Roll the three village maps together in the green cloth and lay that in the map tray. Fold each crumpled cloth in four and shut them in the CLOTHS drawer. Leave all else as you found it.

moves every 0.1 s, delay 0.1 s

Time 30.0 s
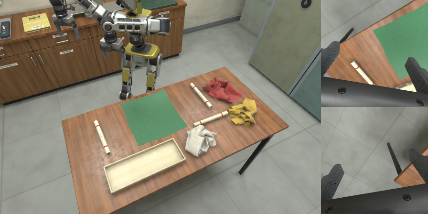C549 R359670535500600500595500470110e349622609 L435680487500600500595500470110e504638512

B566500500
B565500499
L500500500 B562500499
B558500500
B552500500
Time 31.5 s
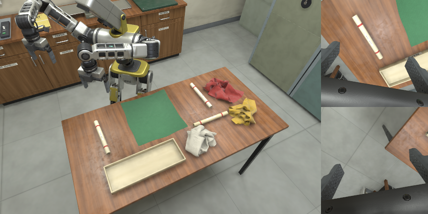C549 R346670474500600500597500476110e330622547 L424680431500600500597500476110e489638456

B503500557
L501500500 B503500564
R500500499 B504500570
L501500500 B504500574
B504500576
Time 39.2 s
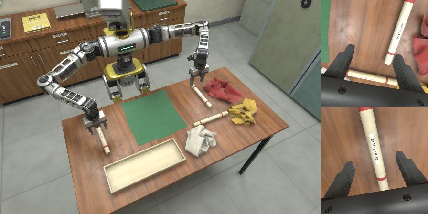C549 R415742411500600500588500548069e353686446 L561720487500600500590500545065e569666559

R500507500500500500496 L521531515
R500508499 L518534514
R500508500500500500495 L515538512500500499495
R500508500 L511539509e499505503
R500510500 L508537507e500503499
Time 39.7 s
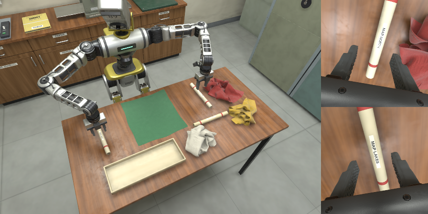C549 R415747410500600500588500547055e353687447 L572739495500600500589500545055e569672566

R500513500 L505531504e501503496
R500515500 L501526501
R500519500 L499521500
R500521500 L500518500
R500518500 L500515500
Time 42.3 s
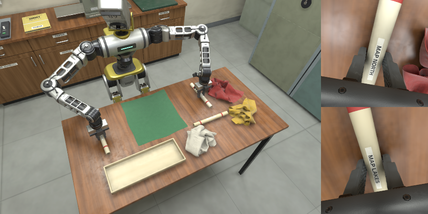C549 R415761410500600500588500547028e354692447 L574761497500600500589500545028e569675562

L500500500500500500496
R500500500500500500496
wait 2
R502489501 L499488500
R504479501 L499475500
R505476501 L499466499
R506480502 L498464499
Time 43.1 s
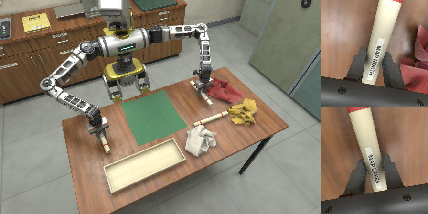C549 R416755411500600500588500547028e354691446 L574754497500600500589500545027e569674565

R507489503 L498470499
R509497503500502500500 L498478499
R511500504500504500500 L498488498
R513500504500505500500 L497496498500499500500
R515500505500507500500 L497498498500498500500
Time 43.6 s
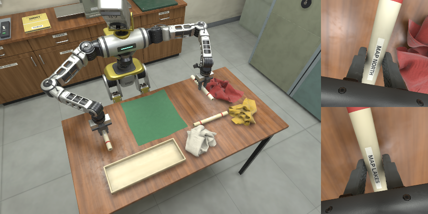C549 R421751413500600500590500544028e356690445 L573741497500600500589500545027e568673567

R517500506500509500500 L498498498500496500500
R518500507500511500500 L497499498500495501500
R519500507500512499500 L497499498500495501500
R520500507500513499500 L497499497500494500500
R521500508500514500500 L497499497500492500500
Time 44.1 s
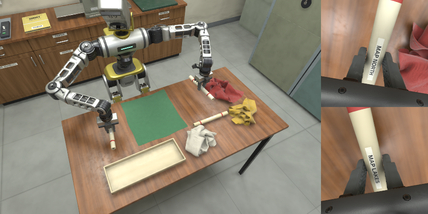C549 R431751416500600500597500525028e363692442 L571741495500600500585500553027e569672566

R523500508500515500500 L497499497500491500500
R524500509500516500500 L496499497500491500500
R524500509500516500500 L496499497500490500500
R524500509500517500500 L497499497500489500500
R525499509500518500500 L497499497500489500500e500496496
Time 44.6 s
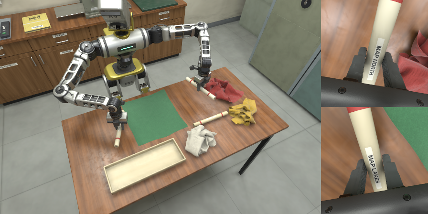C549 R444751421500600500600500495028e373695439 L569740494500600500574500567027e569672565

R526499510500518500500 L496500497500488500500
R526500510500518500500 L496499497500488500500
R526500510500519499500 L496499497500488500500
R526500510500519499500 L496499496500487500500
R526500510500518500500 L496500496500486500500
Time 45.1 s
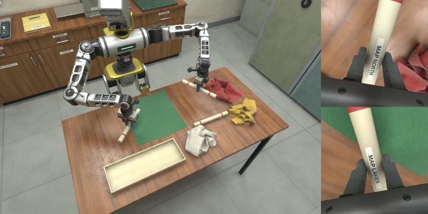C549 R458751426500600500592500460028e385698437 L567740492500600500556500583027e569671563

R525500510500517500500 L497500496500486500500
R525499509499517500500 L497499497500486500500
R524500509499517500500 L496499497500486500500
R524500509500517500500 L496500496500486500500
R523500509500516500500 L496500496500486500500
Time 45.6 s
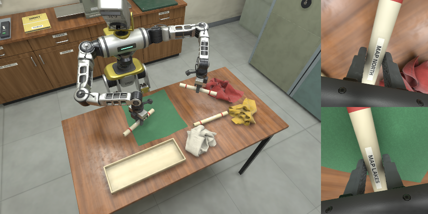C549 R472751432500600500574500432028e399700437 L565740490500600500532500595027e569671561

R522500509500514500500 L497499496500486500500
R520500508500513499500 L497499497500487500500
R519499508500512499500 L496499497500487500500
R518500508500511500500 L496499497500487500500e500497497
R517500507499510500500 L497500497500487500500e500496497
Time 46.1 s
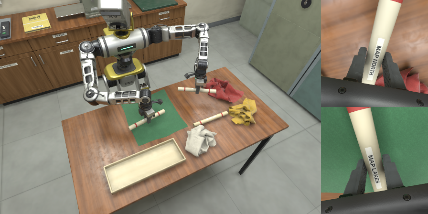C549 R484751436500600500553500415028e411701439 L563739488500600500506500600027e569670558

R516500506499508500500 L497500497499487500500
R514499505500506500500 L497500497500488500500
R511499505500504500500 L497499497500489500500
R510500504500502499500 L497499497500489500500
R508503503 L497500497500489500500
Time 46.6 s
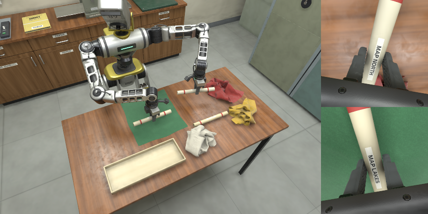C549 R491751439500600500542500409028e419701442 L562739486500600500482500598027e569669557

R507506504500500500500 L498500497500490500500
R506510503 L498500498500491501500
R506512503 L498500499500492501500
R506514503 L498500498500493500500
R505514502 L498499498500494500500
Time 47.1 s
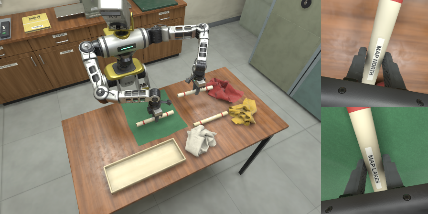C549 R495756441500600500542500409028e423703444 L561739485500600500465500594027e569669555

R503512502 L498499498500495500500
R503508502 L499500499500495500500
R502504500
hold
R500500500
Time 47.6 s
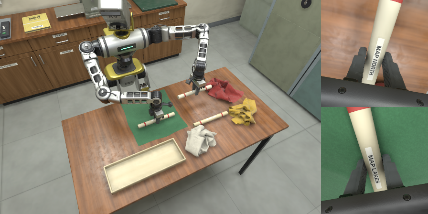C549 R497761442500600500542500409028e425705446 L560739484500600500458500591027e569669554

hold
hold
hold
R500500500500500500515
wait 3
R500498500
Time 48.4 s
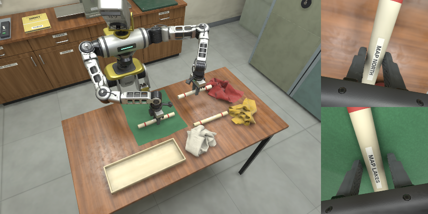C549 R497761442500600500542500409043e425705446 L560739484500600500458500591027e569669554

R499491500
R498483499500500500503
R497478498
R496476498
R493479494
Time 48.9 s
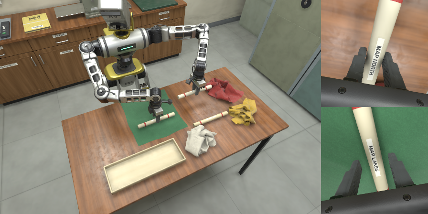C549 R496753441500600500542499409046e424702444 L560739484500600500458500591027e569669554

R490485488
R484488480
R479489474
R475490468
R473490464
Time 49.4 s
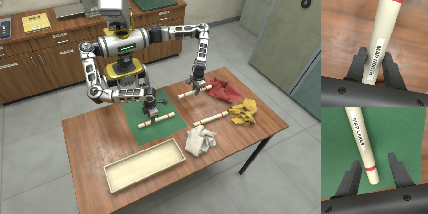C549 R487745431500600500542500409046e417697440 L560739484500600500458500591027e569669554

R472491462
R472493462
R474493464
R476494468
R481495474
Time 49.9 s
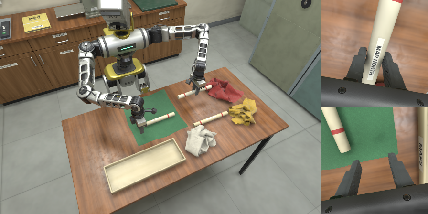C549 R472740411500600500542500409046e406693436 L560739484500600500458500591027e569669554

R486496481
R492498490
hold
hold
hold
L489501495
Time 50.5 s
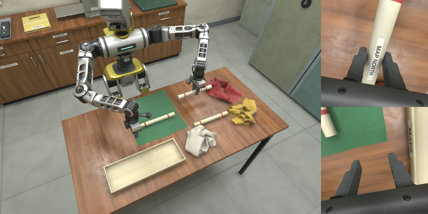C549 R467739404500600500542500409046e402691435 L560739484500600500458500591027e569669554

R500500500 L477503489e499494483
L469504485
L465504484
L461505482
L458505480
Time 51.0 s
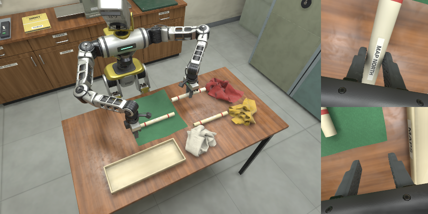C549 R467739404500600500542500409046e402691435 L547741479500600500458500591027e569667545

L454505479
L453506478
L454507478e482498456
L455507478
L457506479
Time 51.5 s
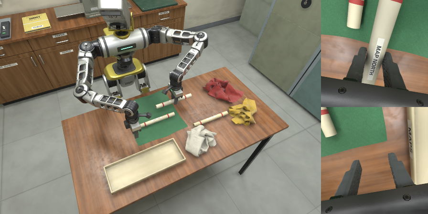C549 R467739404500600500542500409046e402691435 L522744467500600501458499591027e562667522

L459507481
L464507483
L469507485
L476508488
L482508491
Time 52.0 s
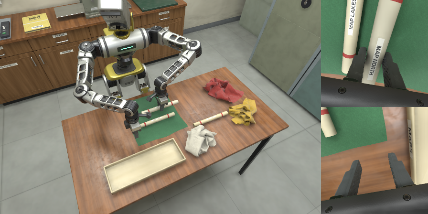C549 R467739404500600500542500409046e402691435 L501748457500600501458499591027e550670504

L487509493
L491511495
L494513496
L496513496
L496513497
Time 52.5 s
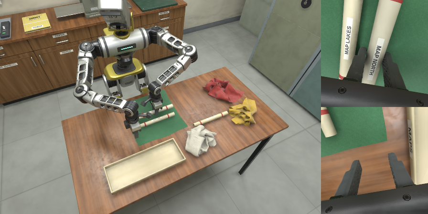C549 R467739404500600500542500409046e402691435 L494754453500600500458500591027e545674498

L496513497
L497511497
L498508498
L499504499
L499501500
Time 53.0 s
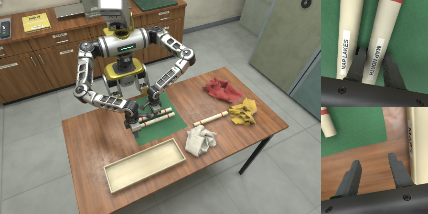C549 R467739404500600500542500409046e402691435 L493760451500600500458500591027e542678496

hold
hold
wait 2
L500500500500500500510
L500500500500500500505
hold
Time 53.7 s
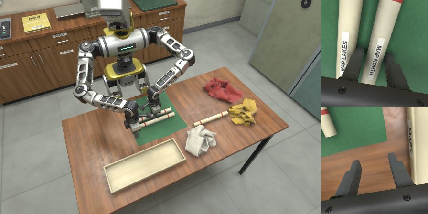C549 R467739404500600500542500409046e402691435 L492761451500600500458500591037e542678496

hold
L500499500
L500493500
L500486500
Re500500500 L501483500e502487501
L501484500500500500522
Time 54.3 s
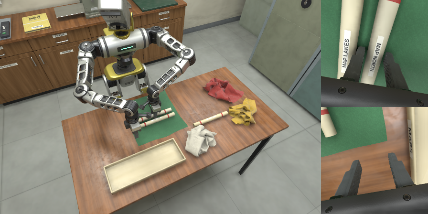C549 R467739404500600500542500409046e402691435 L492757451500600500458500591032e542676496

L501490497
L502496494500500500527
L504498491
L505499490500500500521
L504500491
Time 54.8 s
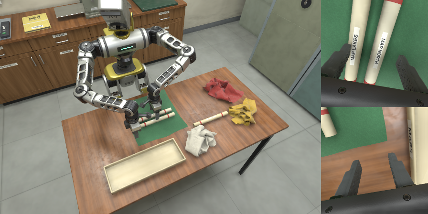C549 R467739404500600500542500409046e402691435 L494753449500600500458500591076e542673496

L503501493
L502507496
L501513499
L500516500
L500515500500500500496
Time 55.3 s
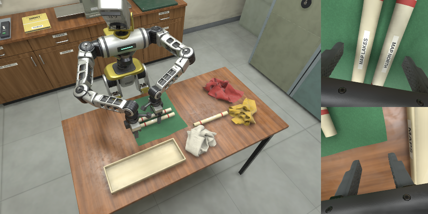C549 R467739404500600500542500409046e402691435 L495756446500600500458500591098e541675495

L500510499
L500504499500500500496
L501500498
L501499498500500500496
hold
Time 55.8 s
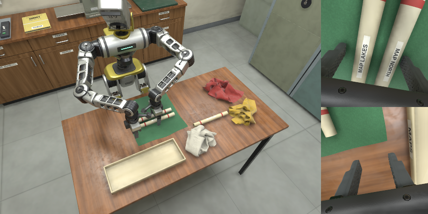C549 R467739404500600500542500409046e402691435 L495760445500600500458500591090e540678495

L500500500500500500496
hold
L500500500500500500496
hold
L500500500500500500496
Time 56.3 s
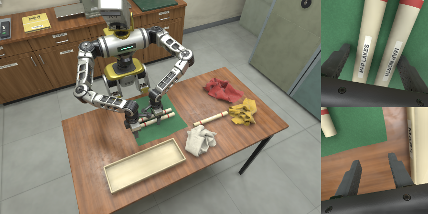C549 R467739404500600500542500409046e402691435 L495760445500600500458500591079e540678495

hold
L500500500500500500495
hold
hold
L500500500500500500495
